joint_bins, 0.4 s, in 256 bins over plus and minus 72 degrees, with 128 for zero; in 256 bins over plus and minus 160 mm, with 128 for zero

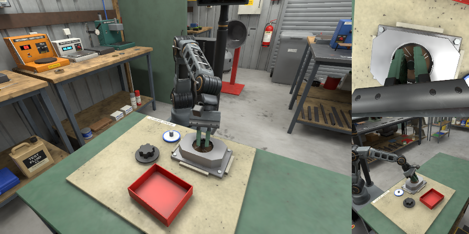R joints -41 5 102 -20 41 -146, 463 300 78, 55 19 -81, 33 -95 0, 15. Torso joints 291. Base. Camera 873 452 454, -72 -44 -54, -51 86 -3

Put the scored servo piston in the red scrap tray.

128 127 125 129 131 126 0 128 128 128 128
